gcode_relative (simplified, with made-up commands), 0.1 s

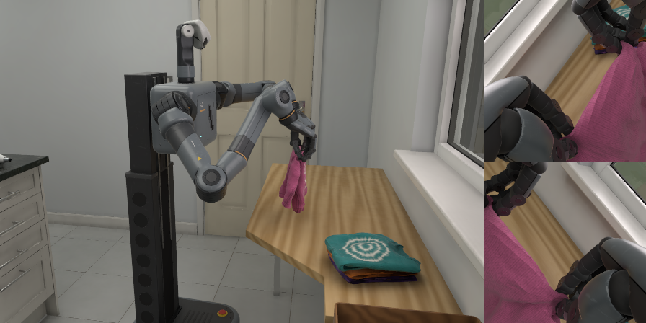R 493 -82 265, -4 -2 -100, 90 44 -5, 0, tips 16 46 121, 25 59 126, 6 52 123, -13 49 121. L 475 70 267, -6 1 -100, -93 35 6, 0, tips 18 -44 121, 25 -59 126, 6 -59 125, -13 -50 121. Base. Camera 626 -1461 614, -23 94 -26, 97 24 0

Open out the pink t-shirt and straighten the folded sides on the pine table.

T1 G91 G1 X-4.3 Y-0.3 Z-1.0 A-0.3 B0.4 C-0.7 S0.0
T2 G91 G1 X-2.0 Y0.2 Z-0.8 A0.2 B0.5 C-0.6 S0.0
